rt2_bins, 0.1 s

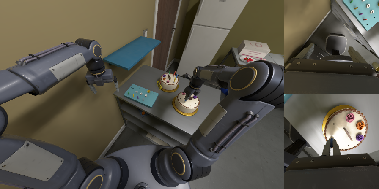R 422 -391 150, 0 0 -100, 45 -89 0, 7. L 424 137 309, 0 0 -100, 0 -100 0, 110. Base. Camera 49 -11 695, 63 -9 -77, -13 -99 0

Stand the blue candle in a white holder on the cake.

0 128 128 124 128 128 128 255 128 128 128 128 128 128 0 128 128 128
